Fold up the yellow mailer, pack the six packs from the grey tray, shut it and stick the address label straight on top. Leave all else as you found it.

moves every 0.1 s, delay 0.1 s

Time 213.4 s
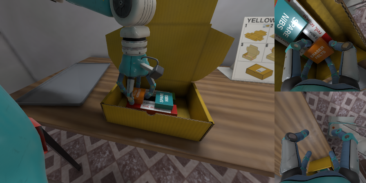C536 R592521262500600500401500490079t500454623i546500623m500546623r454500623e624448200 L499543313500600500478500402066t500540623i540500623m500460623r470500623e437471346 E540536

Lm500498500
L499497499r495500500
L499486499r496500500
L499475500500499500500r496500500
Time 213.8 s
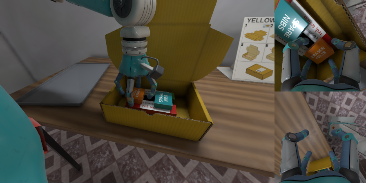C536 R592521262500600500401500490079t500454623i546500623m500546623r454500623e624448200 L499543313500600500478500402079t500546623i546500623m500454623r456500623e437471346 E540536

L499468498500493500500
L499466496500486500500r499500500
L500469495500476500500r501500500e500481500
L500473494500468500500
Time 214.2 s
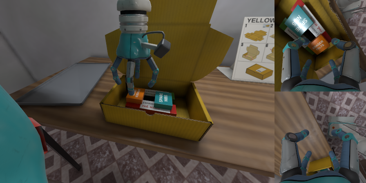C536 R592521262500600500401500490079t500454623i546500623m500546623r454500623e624448200 L499531313500600500489500401079t500546623i546500623m500454623r453500623e436464346 E540536

L499475494500465500500
L499476493500464500500
L499475492500464500500
L499475493500464501500
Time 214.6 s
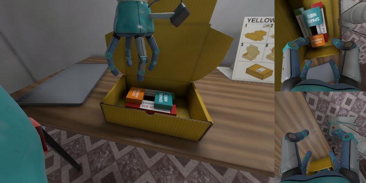C536 R592521262500600500401500490079t500454623i546500623m500546623r454500623e624448200 L499520310500600500539500408079t500546623i546500623m500454623r453500623e436457346 E540536

L499475493500464501500e502483498
L499477493500467500500e501482497
L499485495500479500500
hold
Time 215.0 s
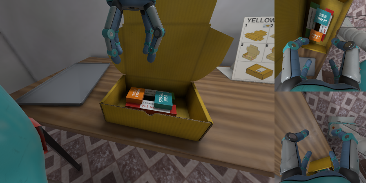C536 R592521262500600500401500490079t500454623i546500623m500546623r454500623e624448200 L498509307500600500580500441079t500546623i546500623m500454623r453500623e437450345 E540536

hold
hold
hold
hold
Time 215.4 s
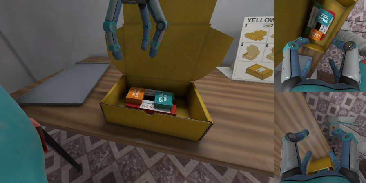C536 R592521262500600500401500490079t500454623i546500623m500546623r454500623e624448200 L498508307500600500584500446079t500546623i546500623m500454623r453500623e437449344 E540536

B499500503
B496500514
B491500530
R498498499 L497498499 B487500544
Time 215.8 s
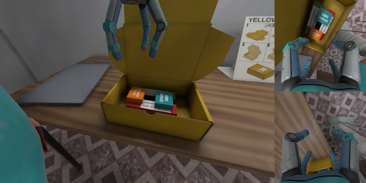C536 R592521262500600500401500490079t500454623i546500623m500546623r454500623e623448200 L498508307500600500584500446079t500546623i546500623m500454623r453500623e436449344 E540536

B483501556
R499499501 L499499500500499500500 B480503567
R499499500500499500500 B479504578
R499499500 B478505585
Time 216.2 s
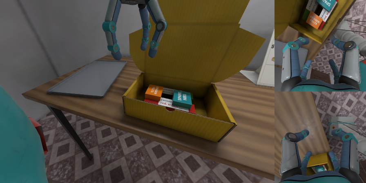C536 R592521263500600500401500490079t500454623i546500623m500546623r454500623e624448200 L498508307500600500584500446079t500546623i546500623m500454623r453500623e436449344 E540536

B478506588
R500499500 B480508588
B482510581
B485512567
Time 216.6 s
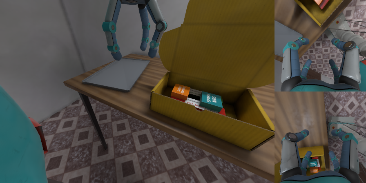C536 R591521263500600500401500489079t500454623i546500623m500546623r454500623e624449201 L498508307500600500584500446079t500546623i546500623m500454623r453500623e437449345 E540536

B489514553
B493516533
R501499500
R501499498
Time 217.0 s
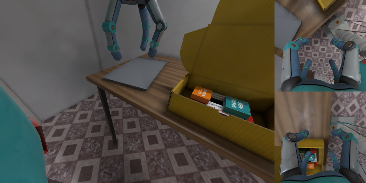C536 R591521263500600500401500489079t500454623i546500623m500546623r454500623e624448201 L498508307500600500584500446079t500546623i546500623m500454623r453500623e437449344 E540536

hold
L499498499
R500499500500501500500
R500499500 L501499500500501500500
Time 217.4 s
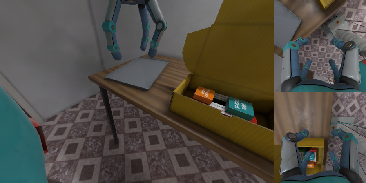C536 R592521263500600500401500489079t500454623i546500623m500546623r454500623e624448200 L498508307500600500584500446079t500546623i546500623m500454623r453500623e436449345 E540536

hold
hold
hold
B500500500
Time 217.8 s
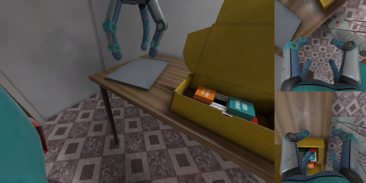C536 R591521262500600500401500490079t500454623i546500623m500546623r454500623e624448200 L498508307500600500584500446079t500546623i546500623m500454623r453500623e437449344 E540536

E487498
E461493
E427487
E397482
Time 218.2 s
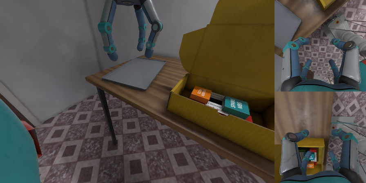C535 R590521267500600500401500484079t500454623i546500623m500546623r454500623e625449207 L494508307500600500587500450079t500546623i546500623m500454623r453500623e430449341 E537535

E377478
E372477
E382479
E407484
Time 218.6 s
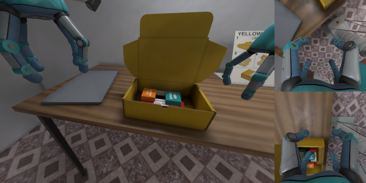C530 R561523304500600500420500440079t500454623i546500623m500546623r454500623e621450267 L459510293500600500600500497079t500546623i546500623m500454623r453500623e386451294 E509530

E442490
hold
hold
hold
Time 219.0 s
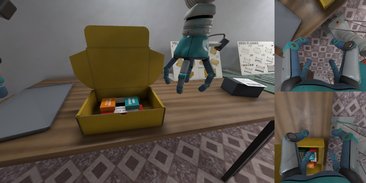C527 R534524319500600500443500418079t500454623i546500623m500546623r454500623e603452303 L440511276500600500596500529079t500546623i546500623m500454623r453500623e372452253 E490527

hold
hold
hold
R499486508502488503500t500501500 L499492519501491497500t500499500r501500500
R498472517504476505500 L497485539501482494500
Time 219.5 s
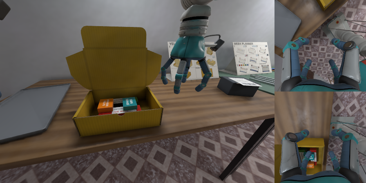C527 R533524319500600500446500416079t500454623i546500623m500546623r454500623e602452304 L440511276501600500595499531079t500546623i546500623m500454623r453500623e371453252 E489527

R498467520505472506500 L497483546501478493500
R497468520504472506500 L497483546502478494500
R498468520504471506500 L497483546502479494500
R498469520505471506500 L497484545502479493500
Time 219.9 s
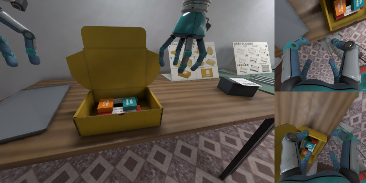C527 R532510328489599504486503401079t500454623i546500623m500546623r454500623e605449301 L438504297510599504579490560078t500546623i546500623m500454623r454500623e373452254 E489527

R497473521505472506500 L497484545502478493500
R494477522505472506500 L498485545502479494500e512497513
R491484528505471506500 L499489546501481493500e514499515
R488490533506471506500 L500494547500482492500
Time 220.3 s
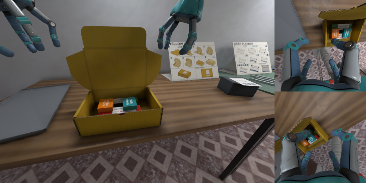C527 R530499339478597505528511405079t500454623i546500623m500546623r454500623e606448301 L437498318518598510554481582078t500546623i546500623m500454623r454500623e377452259 E489527

R485496537507472505500 L501498549499484491500
R485500535506474505500 L501501545499486491500
R491500521504483504500 L501501526499491494500
L500499507
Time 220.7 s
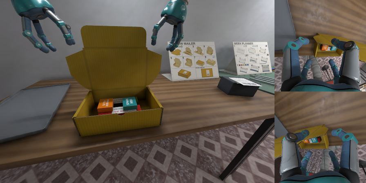C527 R523498354469595502561521424079t500454623i546500623m500546623r454500623e597453306 L438498338529595513532478592078t500546623i546500623m500454623r454500623e386455268 E489527

hold
hold
R500499500
hold
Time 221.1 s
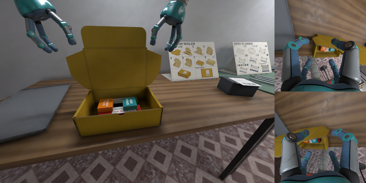C527 R523498354468595502563523426079t500454623i546500623m500546623r454500623e596454307 L438497338529595514531477592078t500546623i546500623m500454623r454500623e387456269 E489527

hold
hold
R500498499
R500497498 L501498499
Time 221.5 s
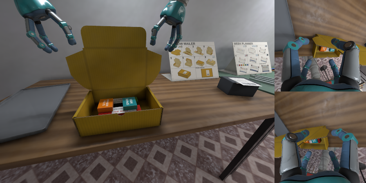C527 R523498354468595502563523426079t500454623i546500623m500546623r454500623e596454307 L438497338529595514531477592078t500546623i546500623m500454623r454500623e386456269 E489527

hold
hold
hold
hold
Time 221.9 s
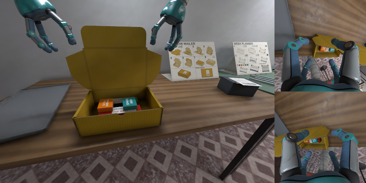C527 R523498354468595502563523425079t500454623i546500623m500546623r454500623e596454307 L438497338529595514531477592078t500546623i546500623m500454623r454500623e386456269 E489527

R497509498500501500500t500508500i491500500m500491500r509500500 L504510501500499500500t500491500i492500500m500509500r508500500
R493520498500502500500t500512500i488500500m500488500r512500500 L509521503500498500500t500488500i488500500m500512500r512500500
R492526499499502500500t500512500i488500500m500488500r512500500 L511526503499498500500t500488500i488500500m500512500r512500500
R492523499499504500500t500512500i488500500m500488500r512500500 L510524503499496500500t500488500i488500500m500512500r512500500
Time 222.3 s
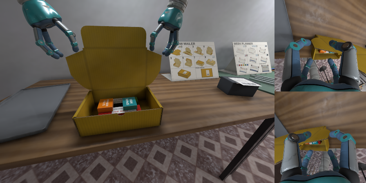C527 R521504354468595502561523424063t500463623i538500623m500538623r462500623e596456307 L440504339529595514529478593062t500537623i539500623m500462623r461500623e387458270 E489527

R496513496497516500500t500512500i488500500m500488500r512500500e500500500 L506514499497484498500t500489500i488500500m500512500r512500500
R498502492494529501500t500512500i488500500m500488500r512500500 L504503494495471497500t500489500i488500500m500512500r513500500
R500498488495535501500t500506500i489500500m500489500r511500500 L504498489496465498500t500495500i493500500m500506500r507500500
R500499485497536501500t500505500i494500500m500495500r505500500 L507498486497464498500t500492497i487500495m500512496r513500495
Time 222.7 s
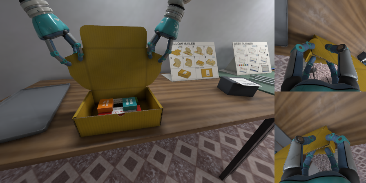C527 R519509352469595506535518408036t500477623i526500624m500526623r474500623e595457307 L443509339527595517499482598036t500524623i526500624m500475623r474500624e388460270 E489527

R497499485498537502500t500501500 L508498487498463497500t500481491i471500485m500527486r529500485
R495499485498537504500t500507498i490500496m500493497r508500497 L509498488499463496500t500473483i460500472m500537474r539500472
R494499485498537505500t500512495i482500492m500485493r517500492 L510498489500463495500t500478486i464500474m500530478r536500474
R494499487498537506500t500515493i478500489m500481490r523500489 L511498490501462495500t500490495i474500483m500517490r524500484
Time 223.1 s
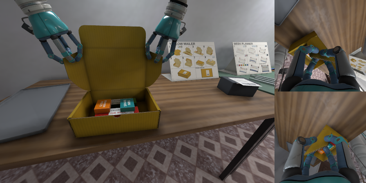C527 R518509346472594519481515403024t500482623i522500623m500519622r476500624e599452305 L447510334519594528447486584000t500507615i514500619m500493615r489500618e385456268 E489527

R492498489499537507500t500510495i482500491m500487493r521500490 L512497493502463493500t500495498i481500489m500510495r516500490
R491498490500537508500t500491504i503500502m500509505r501500501e492492501 L513499494502463492500t500501502i489500495m500503500r508500496e507493504
R489498491500536510500i506500503m500514508e490493502 L513499495503463491500t500507504i498500500m500494503r499500500
R488498493501536511500t500488505i506500504m500516508r499500502 L514499497505464490500t500508504i501500501m500492504r497500501
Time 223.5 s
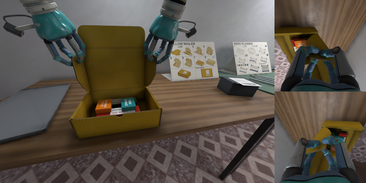C527 R514510342477592533432509427010t500488620i517500621m500511619r480500623e597449305 L452509331510592539410491543001t500508617i513500619m500493617r489500619e387453269 E489527

R487498495503536512500t500496502i505500503m500507503 L515499499507465489500t500508504i502500502m500492504r496500502
R486499495504533512500m500501500e485510507 L515499501508467490500t500508504i507500504m500491505r493500504e514509511
R486499496504523510500i503500501m500498499e491539510 L513499501507476492500i508500504r493500503e508535512
R493499499502513506500r501500499e497555509 L507499501504487495500i507500503r493500502e503548507
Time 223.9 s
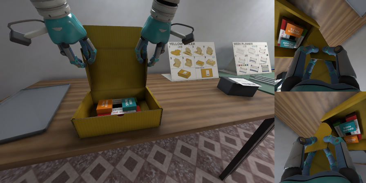C527 R508509340481586547406497467028t500480623i521500624m500521624r480500624e591450308 L458509332500586551400503495021t500518622i517500622m500483622r483500623e392454273 E489527

R499499501500506503500e501534504 Li505500502r498500501e502529503
Lr500500499
Ri499500500 L501499498500499500500
Ri498500499
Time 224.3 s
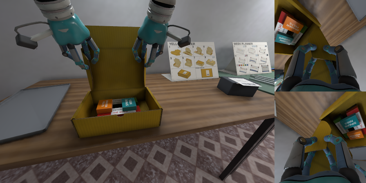C527 R507510340482585549403494475026t500480624i523500625m500520623r480500624e590464310 L458510332499585553401506488026t500520623i523500624m500481623r480500623e393467275 E489527

Li499500500
R498499500501502501500i497500499e499513501 L502499500501498499500r500500501e502513501
R494499501502509504500i497500499r501500499e489550501 L504499502503491497500i498500499e511548504
R492499502503515508500e477577497 L506500504505485494500e523574503
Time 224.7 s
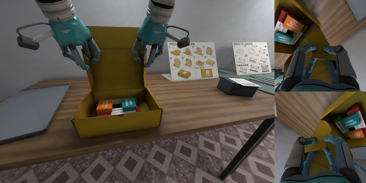C527 R507510341482584551403493478026t500480624i522500624m500520623r480500624e589467310 L459510333498584554402507484026t500520623i522500625m500481623r480500623e394469275 E489527

R495500502502515508500i497500499e477567493 L504501503505485494500i498500499e525564499
R498499501501509504500e486533495 L501499501503491497500i498500499e514531498
Ri497500499 Lr501500499
Rr502500499
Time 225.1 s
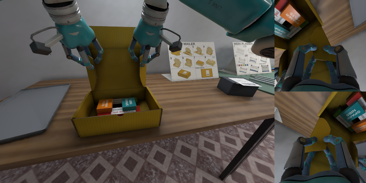C527 R505510341484582555401485493026t500480624i521500624m500520623r479500623e581491308 L461510334494582557406515469026t500520623i521500624m500481623r479500624e402492275 E489527

Ri497500498 Li497500499
hold
Ri496500498 Lr502500499
Li496500499
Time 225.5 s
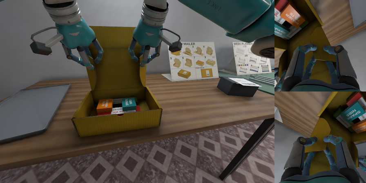C527 R505510341484582555401485493026t500480624i521500623m500520623r479500623e581491308 L461510334494582557406514469026t500520623i521500624m500481623r479500623e402492275 E489527

Rr503500500
hold
Ri495500499 Li495500498
R503499498500496499500t500492500i503500499m500507500r495500499 L497498497499505501500t500507500i503500498m500492500r494500499
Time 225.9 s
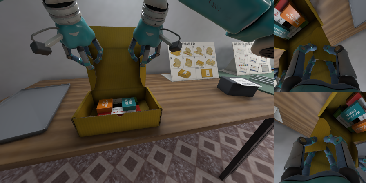C527 R505510341484582555401485493026t500480624i521500623m500520623r479500624e581491308 L461510334494582557406514469026t500520623i521500624m500481623r480500623e402492275 E489527

R508499496498485494500t500484500i514500499m500515500r485500499 L493498493496515504500t500516500i513500498m500484500r484500499
R512498495496477490500t500481500i521500499m500519500r478500498 L490497490493523507500t500523500i525500498m500477500r472500499
R513497496495474488500i523500499r477500498 L490497489492526508500t500526500i536500498m500473500r462500497
R512498497496474488500i514500500r489500500 L489498491493526508500t500527499i536500498m500471499r469500499
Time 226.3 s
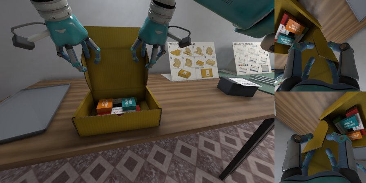C527 R508510340480586547405495469056t500464624i534500622m500534623r465500623e586489308 L457510331501586551400505493060t500538624i536500622m500465624r462500623e397490274 E489527

R511499498498473490500i504500501r498500501 L489499492495526508500t500528499i529500500m500470499r474500500
R511498500499472491500i498500501r503500501 L489498493496527509500t500526497i525500498m500471496r473500497
R511498501500472491500 L489498494497527509500t500526492i524500493m500471491r467500488
R511495501501473491500 L488496495498526508500t500526486i525500487m500472486r463500476
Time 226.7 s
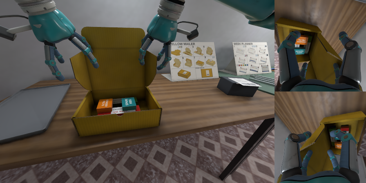C527 R513510340477591536426507433066t500460624i542500623m500540623r459500623e592484307 L453510328508590542406493533126t500571622i573500621m500430622r427500622e390486270 E489527

R512489499501476492500 L487491494498524507500t500520487i519500488m500479487r469500473
R512481494499482493500 L487479494498518506500i512500492r482500482
R512473485497491494500 L487464494499511504500r502500501
R509476474494500492500e498476503 L491453495501504503500r508500508
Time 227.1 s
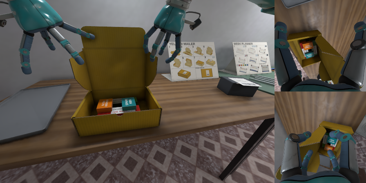C527 R518504338477593528452514413066t500460624i540500623m500540623r460500623e597479307 L447503325512592536422486561126t500594609i594500609m500407610r396500600e385481268 E489527

R503493462489509487500e488469506 L500450497503497504500r508500508
R499513463487512487500e486471506 L509452500504493505500e513460510
R497531476490508493500e493490502 L516457503504493505500e517452509
R497542488493503499500e499512500 L523470508504494504500e523459511
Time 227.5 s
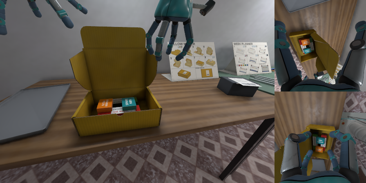C527 R520505324495599515444509417066t500460624i540500623m500540623r460500623e594467309 L448483325504591541421478557126t500595608i595500608m500407610r407500611e387467270 E489527

R496549494494501502500 L533493516503496503500
R494551498495500503500 L539510522502498503500r497500497
R494551499495499504500 L541516524501498504500
R496540499496499503500 L542516523502498504500
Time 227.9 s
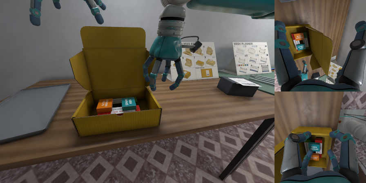C527 R517527322493600506443501418066t500460624i540500623m500540623r460500623e593476308 L462481333497590544419472551126t500595608i595500608m500407610r408500612e400456277 E489527

R498519499 L543516523503499503500
L533513518502499503500
L516506508
hold
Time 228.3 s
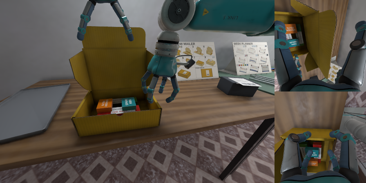C527 R516535322491600503444497417066t500460624i540500623m500540623r460500623e593483307 L478488342491589546420467549126t500595608i595500608m500407610r408500612e419457284 E489527

hold
hold
R501499499
R501500499t500504499i497500500m500496500r503500500 L501499500
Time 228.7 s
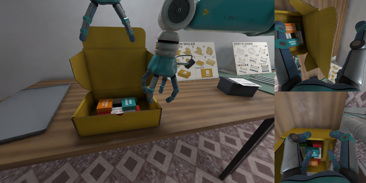C527 R517535322491600503444497417066t500460624i540500623m500540623r460500623e593483308 L478488343491588546419466549126t500595608i595500608m500407610r408500612e421457284 E489527

R500507499t500506499i495500500m500495500r505500500 L505502503
R500516500m500495500 L511507506
R500521500t500505500i495500500m500495500r505500500 L510512504
R500521499t500504500i495500500m500495500r505500500 L504515501
